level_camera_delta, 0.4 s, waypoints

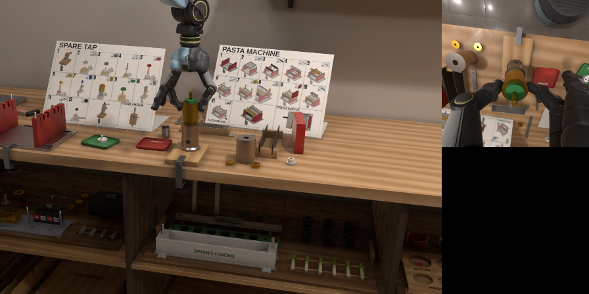R -79 440 1521, 1 100 0, -99 1 14, 43, tips 0 -35 176, 30 100 174, 0 31 178, -30 94 176. Camera 600, 1 35 94, 100 -3 0

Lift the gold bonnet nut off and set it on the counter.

R500494500500500500485t500522494i500500500m500468488r500500500
